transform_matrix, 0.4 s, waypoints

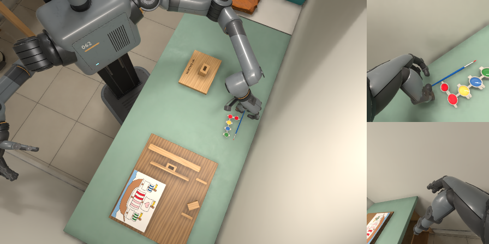R 283 -505 911, 82 29 -49, 33 -94 -1, 96, tips 17 -13 122, 29 106 124, 6 107 125, -18 107 121. L 648 318 791, 1 -1 -100, -87 -50 0, 11, tips 18 -27 107, 25 -64 108, 6 -44 75, -13 -40 66. Camera 675 -83 1654, -19 17 -97, 63 78 1
right matrix: 0.466 0.334 0.819 0.283 0.160 -0.943 0.293 -0.505 0.870 -0.006 -0.493 0.911; gripper: 0.096; thumb: 0.017 -0.013 0.122; index: 0.029 0.106 0.124; middle: 0.006 0.107 0.125; ring: -0.018 0.107 0.121
left matrix: 0.501 -0.866 0.007 0.648 -0.866 -0.501 -0.008 0.318 0.010 -0.002 -1.000 0.791; gripper: 0.011; thumb: 0.018 -0.027 0.107; index: 0.025 -0.064 0.108; middle: 0.006 -0.044 0.075; ring: -0.013 -0.040 0.066

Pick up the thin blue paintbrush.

right matrix: 0.466 0.333 0.820 0.283 0.159 -0.943 0.293 -0.505 0.870 -0.006 -0.493 0.911
left matrix: 0.599 -0.800 0.001 0.644 -0.800 -0.599 -0.002 0.318 0.002 0.000 -1.000 0.767; gripper: 0.007; thumb: 0.017 -0.029 0.107; index: 0.025 -0.061 0.108; ring: -0.013 -0.040 0.067
